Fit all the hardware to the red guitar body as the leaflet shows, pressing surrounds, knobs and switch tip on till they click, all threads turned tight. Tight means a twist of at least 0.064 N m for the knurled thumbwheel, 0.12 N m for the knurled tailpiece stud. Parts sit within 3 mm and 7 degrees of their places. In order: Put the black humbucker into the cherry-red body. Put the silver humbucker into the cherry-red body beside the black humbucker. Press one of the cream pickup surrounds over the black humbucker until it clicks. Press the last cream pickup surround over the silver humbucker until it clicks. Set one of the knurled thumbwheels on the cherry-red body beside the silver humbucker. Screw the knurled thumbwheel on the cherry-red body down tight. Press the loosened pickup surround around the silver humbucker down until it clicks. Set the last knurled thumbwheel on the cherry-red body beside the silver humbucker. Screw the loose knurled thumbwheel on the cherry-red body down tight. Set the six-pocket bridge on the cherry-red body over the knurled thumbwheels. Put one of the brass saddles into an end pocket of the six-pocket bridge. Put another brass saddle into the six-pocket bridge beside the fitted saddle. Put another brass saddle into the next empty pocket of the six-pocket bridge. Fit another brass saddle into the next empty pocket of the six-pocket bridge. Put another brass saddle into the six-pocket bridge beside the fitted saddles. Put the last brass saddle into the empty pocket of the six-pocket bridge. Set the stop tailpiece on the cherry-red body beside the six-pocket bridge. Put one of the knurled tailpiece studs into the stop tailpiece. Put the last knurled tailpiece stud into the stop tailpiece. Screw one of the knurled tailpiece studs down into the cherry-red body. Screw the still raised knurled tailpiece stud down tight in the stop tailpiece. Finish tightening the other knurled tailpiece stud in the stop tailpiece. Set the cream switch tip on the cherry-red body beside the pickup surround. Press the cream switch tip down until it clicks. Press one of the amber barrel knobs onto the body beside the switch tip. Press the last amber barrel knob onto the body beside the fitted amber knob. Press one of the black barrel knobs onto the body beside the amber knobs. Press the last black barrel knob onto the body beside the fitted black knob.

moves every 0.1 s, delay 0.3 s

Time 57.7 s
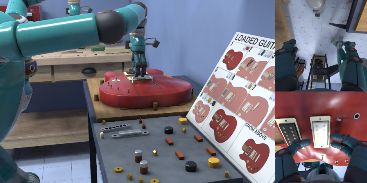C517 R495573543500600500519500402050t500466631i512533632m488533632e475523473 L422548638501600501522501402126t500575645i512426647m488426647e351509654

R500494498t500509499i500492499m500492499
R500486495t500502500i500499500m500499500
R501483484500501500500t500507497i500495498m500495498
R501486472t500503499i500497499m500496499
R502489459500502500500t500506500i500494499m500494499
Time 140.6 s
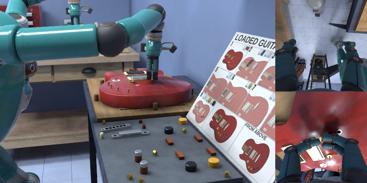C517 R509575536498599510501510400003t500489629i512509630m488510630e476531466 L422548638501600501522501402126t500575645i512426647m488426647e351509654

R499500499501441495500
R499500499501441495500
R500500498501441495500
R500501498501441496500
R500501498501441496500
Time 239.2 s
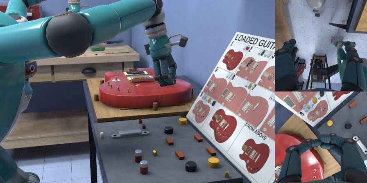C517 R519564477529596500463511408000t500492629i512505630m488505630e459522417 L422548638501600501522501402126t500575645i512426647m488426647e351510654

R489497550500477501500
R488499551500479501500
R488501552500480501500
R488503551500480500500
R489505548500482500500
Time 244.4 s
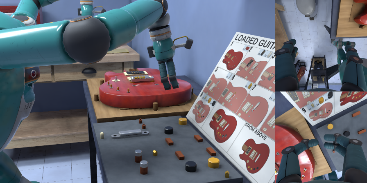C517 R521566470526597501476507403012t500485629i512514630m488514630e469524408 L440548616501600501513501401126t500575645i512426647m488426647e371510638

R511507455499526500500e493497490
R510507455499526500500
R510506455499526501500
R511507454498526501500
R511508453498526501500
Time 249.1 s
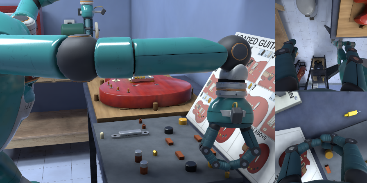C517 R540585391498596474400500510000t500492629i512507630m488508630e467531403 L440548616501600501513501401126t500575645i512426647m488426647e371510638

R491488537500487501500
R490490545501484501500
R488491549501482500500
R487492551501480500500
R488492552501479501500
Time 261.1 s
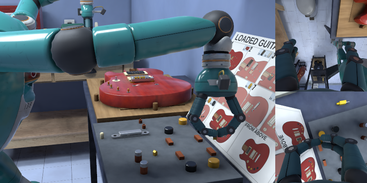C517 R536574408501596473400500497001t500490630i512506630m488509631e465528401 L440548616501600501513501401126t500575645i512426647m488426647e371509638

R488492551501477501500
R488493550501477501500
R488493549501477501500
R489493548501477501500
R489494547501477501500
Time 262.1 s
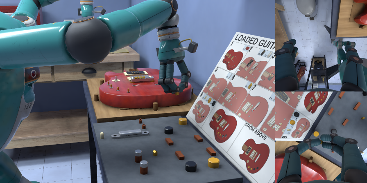C517 R522566462519597484437500422001t500490630i512506630m488509631e470524410 L440548616501600501513501401126t500575645i512426647m488426647e371510638

R489497547501477501500
R489498548501477501500
R489497549500477500500
R488498550500477500500
R488499552500477500500
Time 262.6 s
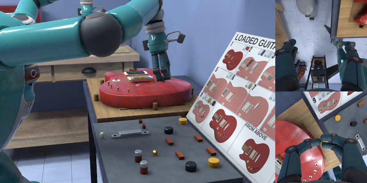C517 R516564488522597495476500403001t500490630i512506630m488509631e475523423 L440549616501600501513501401126t500575645i512426647m488426647e371509638

R488501552501478501500
R488503550501480501500
R489505548500482500500
R490507542500485500500
R492509534500488500500
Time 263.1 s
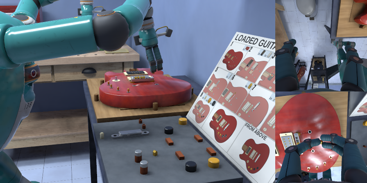C517 R509563516522597505519500402001t500490630i512506630m488509631e478523442 L440548616501600501513501401126t500575645i512426647m488426647e371509638

R495512522501492500500
R497512511501496500500
R499510504
R500506501
R500503500
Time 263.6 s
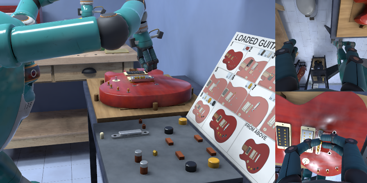C517 R505568534520598509540500409001t500490630i512506630m488509631e478525457 L440549616501600501513501401126t500575645i512426647m488426647e371509638

hold
hold
R500503499
R500505499
R501505499
R501503500
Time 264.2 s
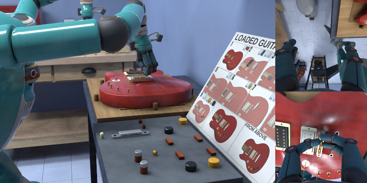C517 R505570535520597510541501409001t500490630i512506630m488509631e478526458 L440548616501600501513501401126t500575645i512426647m488426647e371509638

R500502500
hold
hold
R500500500
hold
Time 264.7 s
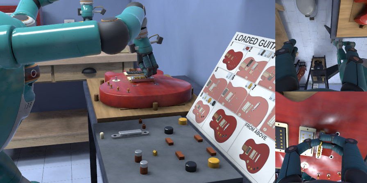C517 R505572535520597510541501409001t500490630i512506630m488509631e478528458 L440548616501600501513501401126t500575645i512426647m488426647e371509638

hold
R500501500
R500503500
R500504500
R500503501
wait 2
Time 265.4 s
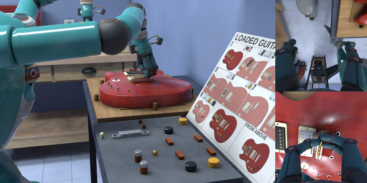C517 R505573535520597510541501409001t500490630i512506630m488509631e478528457 L440548616501600501513501401126t500575645i512426647m488426647e371509638

hold
Rt500501500m500498499
Rt500501500m500499500
Rt500498500i500502500m500502500
Rt500497500i500503500m500503500
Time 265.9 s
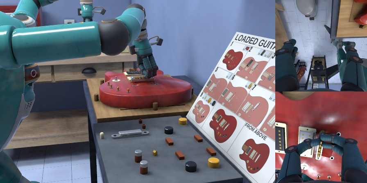C517 R505574535520597510541501409001t500490630i512506630m488509631e478528458 L440548616501600501513501401126t500575645i512426647m488426647e371509638

Rt500495500i500505500m500505500
Rm500505500
Ri500503500m500505500
Rt500499499i500503500m500502500
Ri500502501
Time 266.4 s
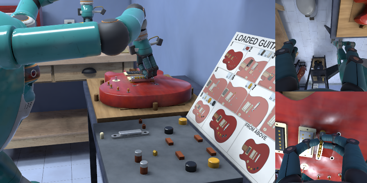C517 R505574535520597510541501409008t500486630i512510630m488512631e478528458 L440548616501600501513501401126t500575645i512426647m488426647e371509638

Ri500502501m500499500
R500496499
R500489498
R500483492499499500500
R500482483499498500500
R500485471500497500500
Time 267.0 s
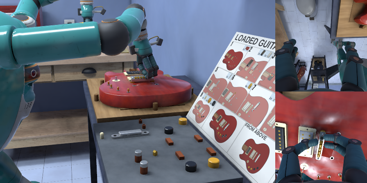C517 R505573535520597510541501409012t500485629i512514630m488515631e478528458 L440548616501600501513501401126t500575645i512426647m488426647e371509638

R500489460501496500500
R501493452500495500500
R500496448500494500500
R500498447500493500500
R500500446500493500500
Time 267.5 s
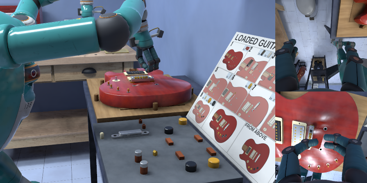C517 R505565523520597511545500411012t500485629i512514630m488514631e478524446 L440549616501600501513501401126t500575645i512426647m488426647e371509638

R500501447500493500500
R501503447500493500500
R500504446500493501500
R500505446500492501500
R500507447501492500500
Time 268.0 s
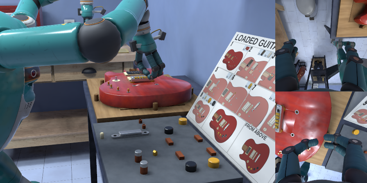C517 R505564494520597514556500417012t500485629i512514630m488514631e473526417 L440548616501600501513500401126t500575645i512426647m488426647e371509638

R500509447501493500500
R500510447500493500500
R500511448500493500500
R500512447500493500500e464490472
R500513447500493500500
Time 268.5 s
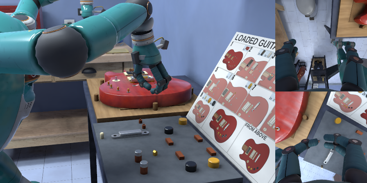C517 R505567464519597517567500426012t500485629i512514630m488514631e458527392 L440548616501600501513500401126t500575645i512426647m488426647e371509638

R500513447501493500500
R500512448501494500500
R500514452500495499500
R500516460500496499500
R500517472500497500500
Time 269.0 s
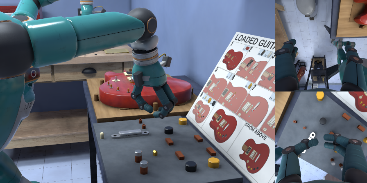C517 R505574436516597520576501435012t500485629i512514630m488514631e439523377 L440548616501600501513500401126t500575645i512426647m488426647e371509638

R500517485
R500514494
R500509498
R499505500
hold
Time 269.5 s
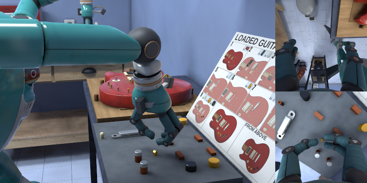C517 R506582418516596522580500440012t500485629i512514630m488514631e430521372 L440548616501600501513501401126t500575645i512426647m488426647e371509638

R500500500
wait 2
R500504500
R500509501
R500509501
R500506500
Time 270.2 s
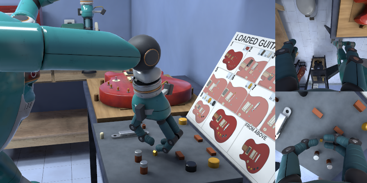C517 R506585417516596521580500440012t500485629i512514630m488514631e430521372 L440548616501600501513501401126t500575645i512426647m488426647e371509638

R500504500
hold
hold
hold
Rt500505500i500495500m500495500
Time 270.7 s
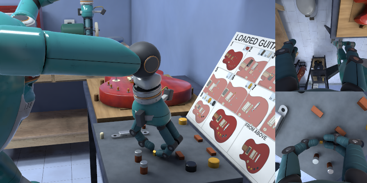C517 R506588417516596522580500440012t500485629i512514630m488514631e430522372 L440548616501600501513501401126t500575645i512426647m488426647e371509638

hold
Rt500505500i500495500m500495500
Rt500504500i500495500m500495500
Rt500503500i500495500m500495500
Rt500499500i500500499m500499499
R500501500t500499499m500499498
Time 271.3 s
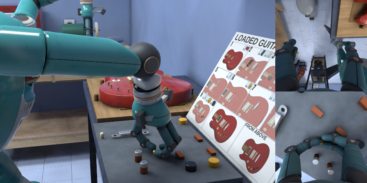C517 R506589417516596521580500440002t500490629i512509631m488510631e431522372 L440548616501600501513501401126t500575645i512426647m488426647e371509638

hold
Rt500502499i500499500m500497499
hold
hold
R500495500
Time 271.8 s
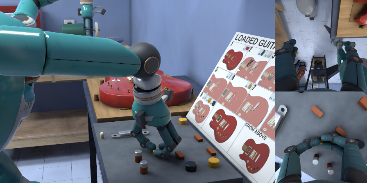C517 R506589417516596521580500440002t500489629i512508630m488509631e431522372 L440548616501600501513501401126t500575645i512426647m488426647e371509638

R500489500500499500500
R501483500500495500500
R501480501499489501500
R501485502498479501500
R500494503498472501500
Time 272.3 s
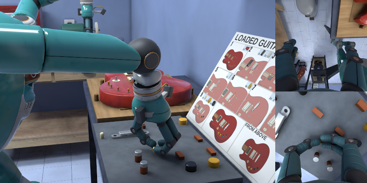C517 R506585417515596522581500441000t500490629i512506630m488509631e430522372 L440548616501600501513501401126t500575645i512426647m488426647e371509638

R500503503498473501500
R500509502498478501500
R500511501499487501500
R500511501500495500500
R500509500
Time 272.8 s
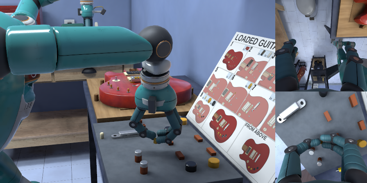C517 R505582418505597522598500479000t500490629i512506630m488509631e435524374 L440548616501600501513501401126t500575645i512426647m488426647e371509638

R500506500
R500503500500500500500
hold
hold
R500501499500500496500
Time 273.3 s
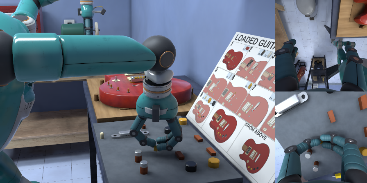C517 R506586419503597522599500487000t500490629i512506630m488509631e437526375 L440548616501600501513501401126t500575645i512426647m488426647e371509638

R499502499501500492500
R499503500501500491500
R500504500501500493500
R500504500
R500503499
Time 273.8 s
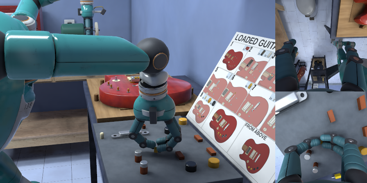C517 R505587418510597523599493487000t500490629i512506630m488509631e434525373 L440548616501600501513501401126t500575645i512426647m488426647e371509638

R500502500
R500502500
hold
hold
hold
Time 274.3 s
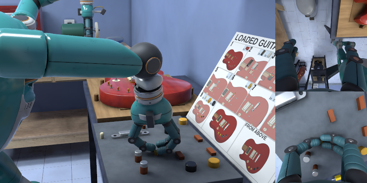C517 R506588418514596524598488487000t500490629i512506630m488509631e431523372 L440548616501600501513501401126t500575645i512426647m488426647e371509638

hold
Rt500501500m500498499
Rm500499500
Rt500499500i500501500m500501500
Rt500497500i500503500m500502500
Rt500496500i500504500m500504500
Rt500495500i500505500m500505500
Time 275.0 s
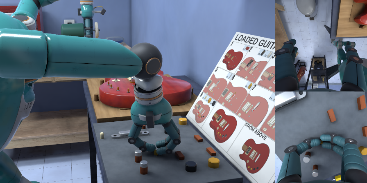C517 R506589418514596524598488487000t500490630i512506630m488509631e431523372 L440548616501600501513501401126t500575645i512426647m488426647e371509638

Rt500498500i500505501
Rt500499500
Rm500501499
Rm500500499
R500499500i500501500
